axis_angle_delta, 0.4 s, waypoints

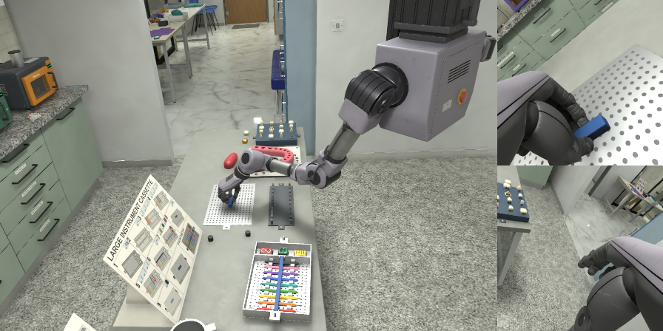R 488 -630 332, 0 0 -100, 100 0 0, 96, tips 15 -12 123, 26 105 124, 5 106 125, -16 106 122, -40 102 103. L 586 330 19, 0 0 -100, -71 -70 0, 10, tips 15 -34 124, 21 -59 125, 5 -59 125, -11 -40 60, -27 -38 55. Base. Camera -514 1097 946, 68 -54 -50, -66 -75 -8

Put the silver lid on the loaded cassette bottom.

right thumb: 0.0 0.0 0.0; index: 0.0 0.0 0.0
left position: 0.0 0.0 4.0; rotation: -0.75 0.47 0.46 0.1; gripper: 0.0; thumb: 0.4 -3.0 -1.4; index: -0.1 1.7 -0.7; middle: 0.0 1.5 -0.7; ring: 0.0 -0.1 -0.3; little: 0.0 -0.1 -0.2
base: 0.0 0.0 0.0
